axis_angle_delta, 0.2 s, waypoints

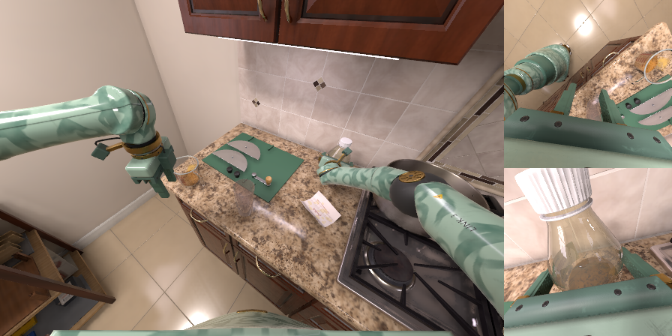R 696 -396 68, 78 -53 -34, -57 -82 -1, 110. L 396 225 244, 0 0 -100, 100 -1 0, 44. Base. Head 0 45. Camera 112 0 594, 71 0 -71, 0 -100 0

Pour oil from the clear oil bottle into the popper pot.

right position: 0.1 0.0 0.0; rotation: 0.37 0.32 0.87 0.1
left position: 0.0 0.0 0.0; rotation: 0.32 0.02 -0.95 0.1
base: 0.0 0.0 0.0
